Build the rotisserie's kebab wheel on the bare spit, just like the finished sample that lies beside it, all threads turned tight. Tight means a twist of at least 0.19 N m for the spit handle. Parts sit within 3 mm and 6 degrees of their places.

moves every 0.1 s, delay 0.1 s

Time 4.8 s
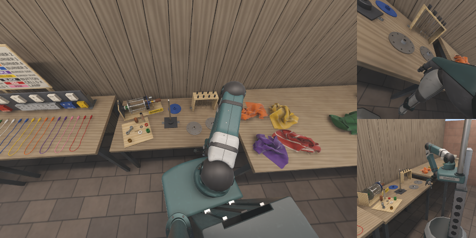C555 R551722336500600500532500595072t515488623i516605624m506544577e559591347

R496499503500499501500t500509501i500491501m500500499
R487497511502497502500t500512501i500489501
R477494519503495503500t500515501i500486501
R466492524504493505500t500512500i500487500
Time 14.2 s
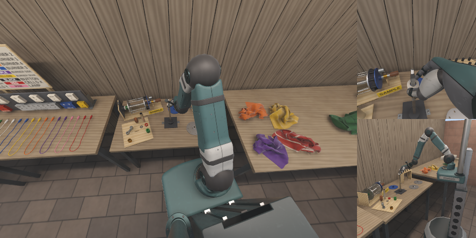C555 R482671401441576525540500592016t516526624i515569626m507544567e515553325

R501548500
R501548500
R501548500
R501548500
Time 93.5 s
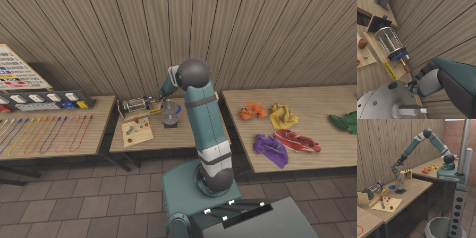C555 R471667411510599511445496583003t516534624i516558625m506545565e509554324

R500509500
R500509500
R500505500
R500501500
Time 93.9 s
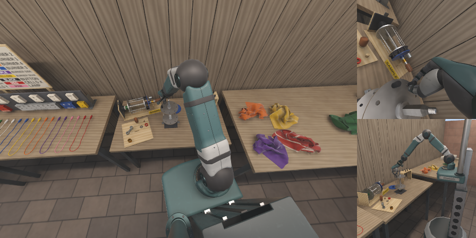C555 R471671411510599510445497583003t516534624i516558625m506545565e509556326

hold
hold
R500505500
R500509500t500504499i501496499
R500506500t500501500i500499500
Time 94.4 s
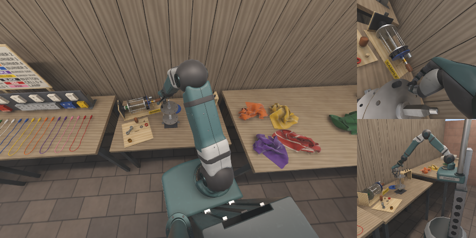C555 R471672411510599511445497583003t516534624i516558625m506545565e508557327

Rt500499500i500501500
Rt500497500i499503500
Rt500495500i499504500
hold
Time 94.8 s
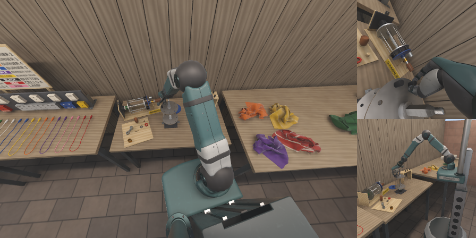C555 R471673411510599511445497583005t516532624i516560626m506545565e508558328

Rt500498500i500504500m500499503
Rm500498504
Rm500500503
Rm500500502
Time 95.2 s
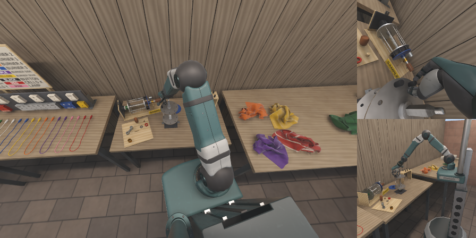C555 R471673411510599511445497583010t515529624i515564626m506544567e508558328

Rm500500502
Rm500500502
Rm500500502
Rm500500502
Rm500500502
R500499500m500500502
R500489500m500500502
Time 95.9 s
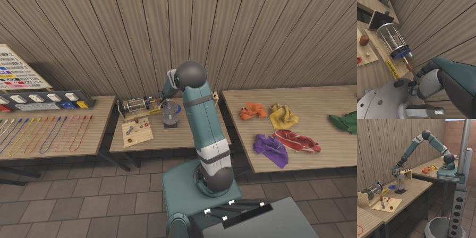C555 R471673411510599511445497583011t515529624i515565626m506543572e508558328

R500478500m500500502
R501471501
R504469505500501500500t500499500i500501500
R514478516500502499500
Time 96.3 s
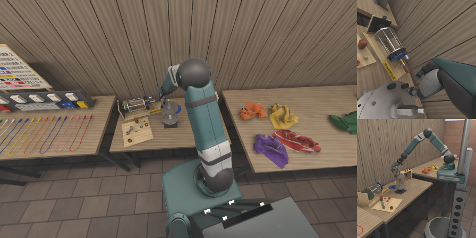C555 R471663412510599511445497584011t515529624i515565626m506543574e510554324

R525490527500504499500
R535501529501505499500
R543507524502506498500
R548510519501506498500
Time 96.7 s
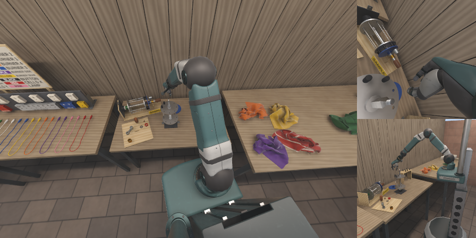C555 R483660422513599511451497587012t515528624i516566626m506543574e514554326

R549511516501506498500
R549513514501506498500
R550512513501506498500
R551512512502506498500
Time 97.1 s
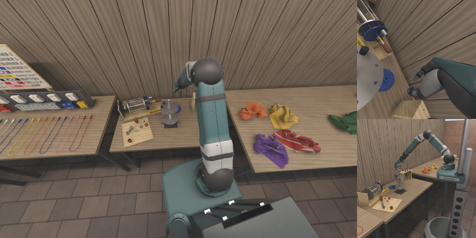C555 R504665429517598510459497591012t515528624i516566626m506543574e521557331

R550512512502506498500
R550512512501506498500
R550512513501506498500
R550512513501506498500
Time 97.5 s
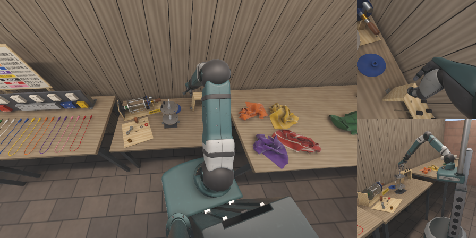C555 R526670434521597510468497595012t515528624i516566626m506543574e529561335

R550512513500506498500
R549512512500505497500
R546512511501505497500
R534517508
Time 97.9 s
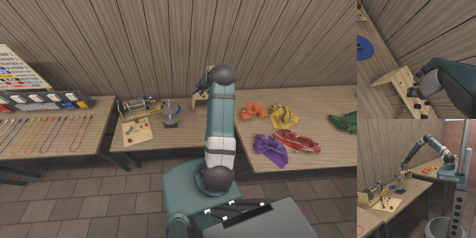C555 R547676440525596509476497597012t515528624i516566626m506543574e537567340

R521521505501502499500
R510520502
R503516500
R501508499500500500500
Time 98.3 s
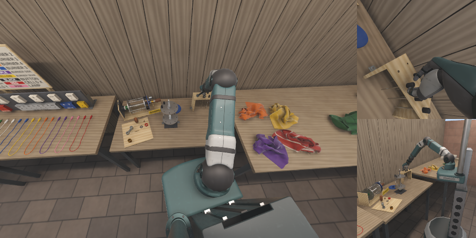C555 R554684442526596509479497598012t515528624i516566626m506543574e542574344

R500502499
hold
hold
R501499500
Rt500505500i500494500
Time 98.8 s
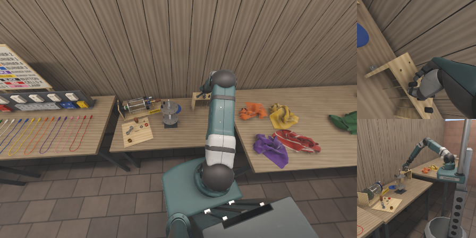C555 R554686441526596509479497598012t515528624i516566626m506543574e542576345

R501499499
R500499499i500494500
Rt500504500i501494500
Ri501494500
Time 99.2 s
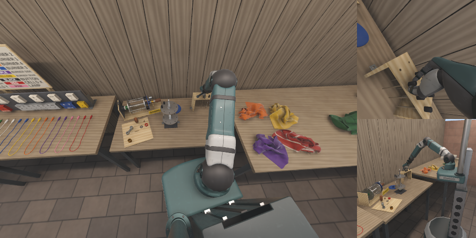C555 R555685441526596509479497598005t516532624i516560626m506543574e542575345

Rt500499500i500498499
Rt500504499i500494498m500500499
Rt501510497i502490496m500500497
Rt501514495i502487495
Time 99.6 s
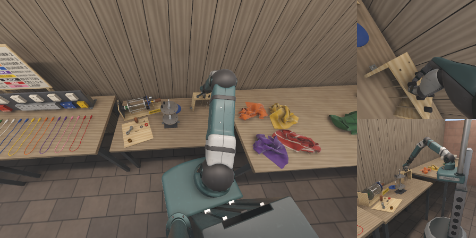C555 R555685441526596509479497598003t515532624i516557626m506543574e542575344

Rt501513496m500500497
Rt501513496m500500497
Rm500500497
Rm500500497
R500498500
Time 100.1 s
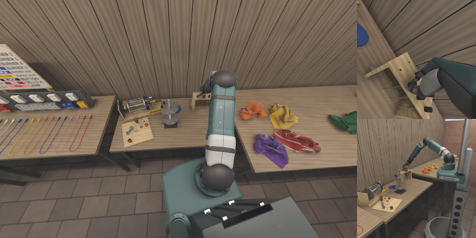C555 R555685441526596509479497598002t516534624i516557625m506544569e542575345

R500489500m500500497
R500478500
R500466500m500500497
R500455500
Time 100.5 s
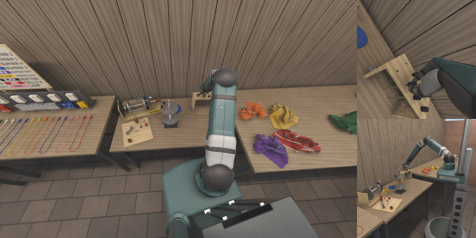C555 R555680441526596509479497598002t516534624i516557625m506544566e542572343

R500450500
R500449500m500501498
R501449500
R499449499
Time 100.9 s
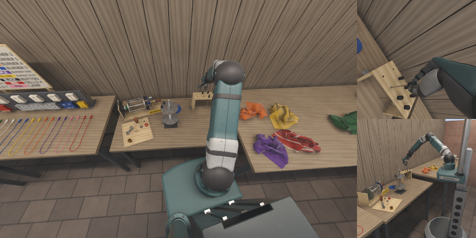C555 R555659441526596509479497598002t516534624i516557625m507544564e541561335

R492453493500499500500
R483460486500498500500
R473472477500496500500
R465483470500494500500
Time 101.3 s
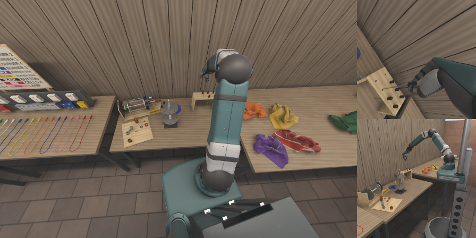C555 R551639438526596510477496597002t516534624i516557625m507545563e539551326

R462488468499494500500
R461489467499493500500
R461489467499493500500
R460489467499493500500
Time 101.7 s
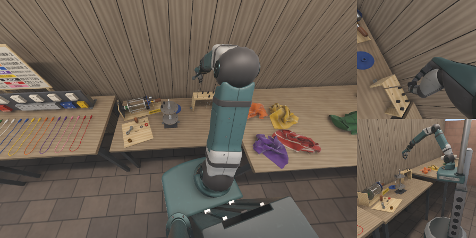C555 R535633424525596512468496595002t516534624i516557625m507545563e533542313

R459490467500492500500
R459490467500492500500
R459490468499491500500
R458490468499491500500
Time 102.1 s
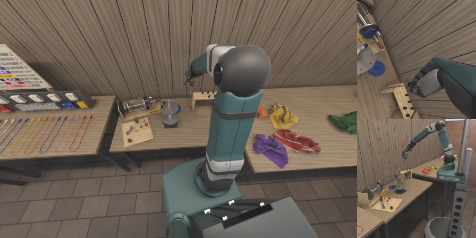C555 R518628410524596516457496590002t516534624i516557625m507545563e529536300

R457492469499490500500
R455493471499490500500
R453495474500489501500
R451498477500489501500
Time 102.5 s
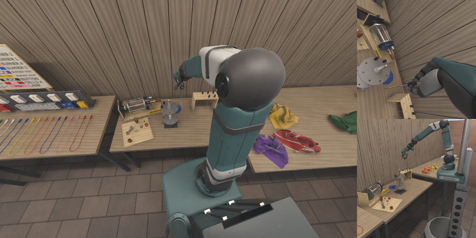C555 R501624397522596519444497583002t516534624i516557625m507545563e528533289

R449503484499489500500
R449506492499490500500
R457509498500492501500
R467509501500494501500
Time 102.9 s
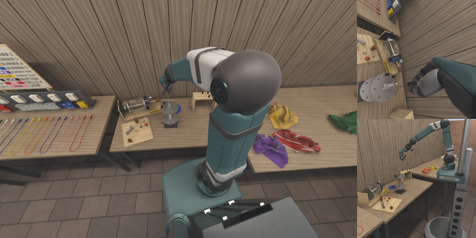C555 R480624390518596522431497573002t516534624i516557625m507545563e524533289

R481505500
R492502500
hold
hold
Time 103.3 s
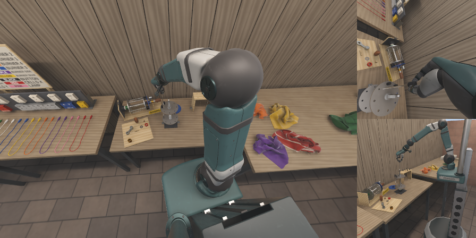C555 R472627391517596522428497569002t516534624i516557625m507545563e521534292

hold
hold
R500506500499500500500
R500512501
R499515502498500499500
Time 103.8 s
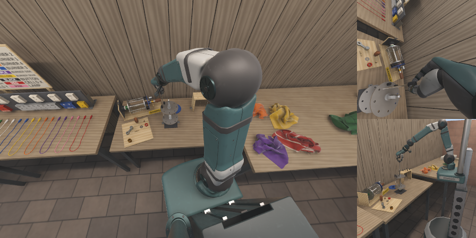C555 R471628391517596522428497569002t516534624i516557625m507545563e521534293

R499515502
R500513501
R501511500
R500505500
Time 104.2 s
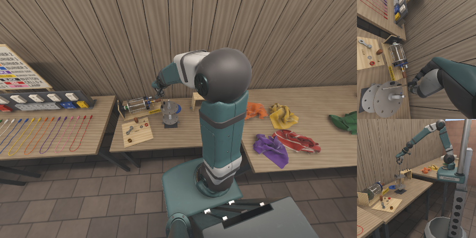C555 R471634391518596520428499569002t516534624i516557625m507545563e519536297

hold
R500500500
hold
R500502500
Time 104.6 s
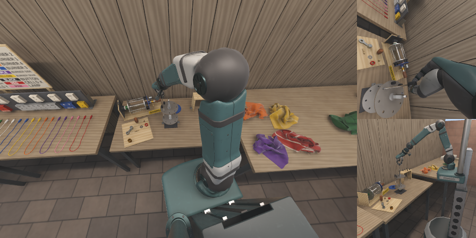C555 R471636391518596520428499569002t516534624i516557625m507545563e519536297

R501510500499501500500
R501520500
R500531500500501501500
R500538500
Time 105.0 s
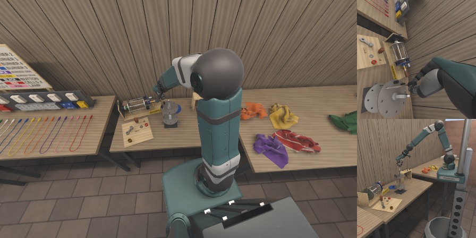C555 R471642391518597519429499570002t516534624i516557625m507545563e517537300

R500541500
R500540500
R500533499
R500524499
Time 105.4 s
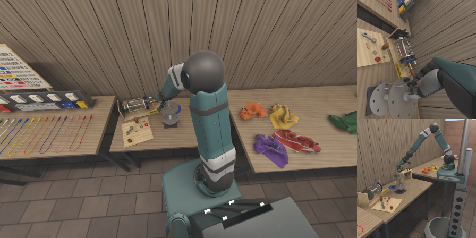C555 R471659391517597519429499570002t516534624i516557625m507545563e513542309

R500513500
Rt502514495i502489496
hold
hold
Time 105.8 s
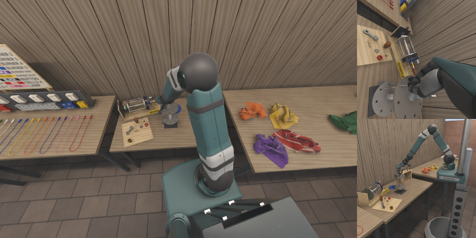C555 R471664391517597519429499570002t516534624i516557625m507545563e511545313

R500506499500499499500
R501512499
R500514500
R500512500
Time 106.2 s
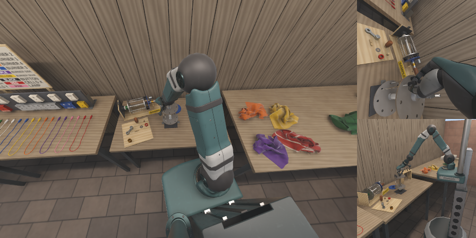C555 R471668391518596519428499570002t516535623i516558625m507545563e510546314

R500507500
Rt501512497i502487496
hold
hold
R501499499
